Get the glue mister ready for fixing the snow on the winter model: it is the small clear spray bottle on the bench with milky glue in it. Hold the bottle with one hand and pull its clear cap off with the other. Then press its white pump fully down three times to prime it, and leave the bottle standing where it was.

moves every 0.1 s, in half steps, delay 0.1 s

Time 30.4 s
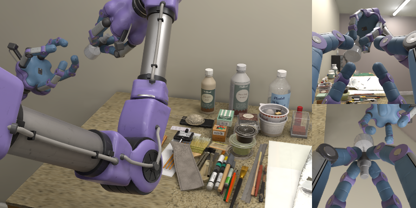C525 R468566496439560552466422552017t500482679i519500679m500519679r481500678 L434576503575443467435442451052t500535679i536500679m500464679r464500679

R585550523478518477500
R587550524479518475500
R585550523479518475500
R585548523479520475500
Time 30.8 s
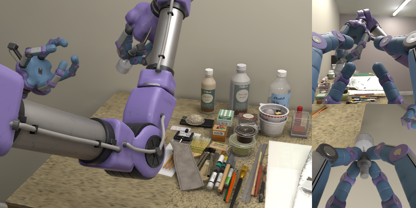C525 R486577500457577547462437567017t500482679i519500679m500519679r481500678 L434576503575443467435442451052t500535679i536500679m500464679r464500679

R585550523478520474500
R584550525478518474500
R584550525479518475500
R585550523480520473500
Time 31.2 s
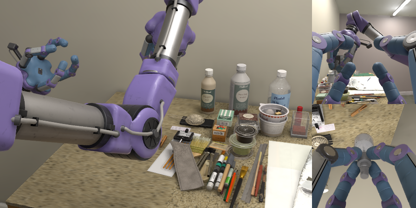C525 R505588505476589538462455581017t500482679i519500679m500519679r481500678 L434576503575443467435442451052t500535679i536500679m500464679r464500679

R585550523480520473500
R584550525478518473500
R582552524480518473500
R571560525483516477500
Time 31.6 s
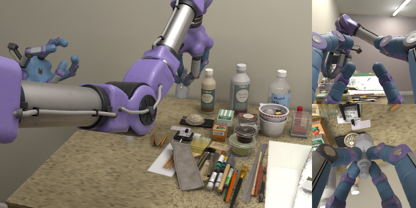C525 R524599509496597525467475591017t500482679i519500679m500519679r481500678 L434576503575443467435442451052t500535679i536500679m500464679r464500679

R559568521485514481500
R538578518491508486500
R519582515
R509576512
